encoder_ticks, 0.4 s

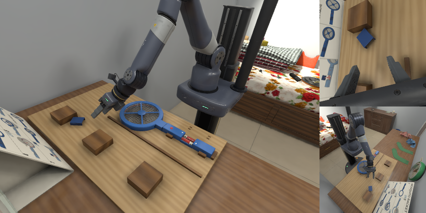R joints 13 48 98 -95 23 -26, 566 -201 84, 45 -50 -74, -89 -29 -35, 58. Torso joints 502. Camera 854 336 528, -65 -51 -57, -65 76 6
2192,2592,3160,970,2307,1750,58,502

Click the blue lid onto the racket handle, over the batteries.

2262,2678,3039,865,2281,1457,58,502
